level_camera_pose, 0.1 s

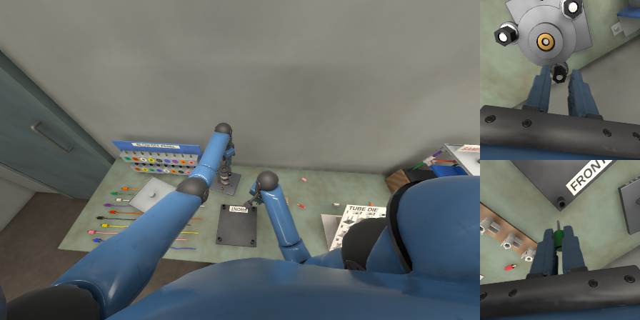R 89 726 295, -4 100 9, -81 -8 59, 13. L -74 724 527, 0 100 0, -65 0 76, 26. Base. Camera 901, 0 81 59, 100 0 0
R522681324496600509419492559013 L481681382500600500435500576026 B500500500

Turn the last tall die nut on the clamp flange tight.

R522681324496600509419492559000 L482682382500600500442500581026
